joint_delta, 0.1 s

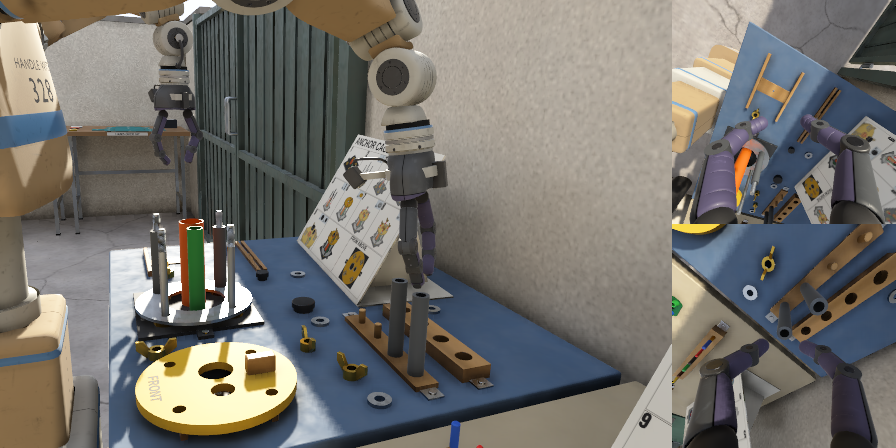R joints 104 19 -122 58 -71 15 85, 533 -320 152, 12 -12 -98, 71 71 0, 35, tips 0 -26 146, 0 26 147. L joints 129 47 -118 131 -74 20 20, 307 300 221, 0 0 -100, 86 50 0, 38, tips 0 28 146, 0 -27 146. Torso joints 548. Base. Camera 183 -869 367, 38 89 -24, 92 -38 3

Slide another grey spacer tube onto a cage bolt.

R495498500500503494504499t500500500i500500500 L500500500500500500500501t500500500i500500500 B500500500
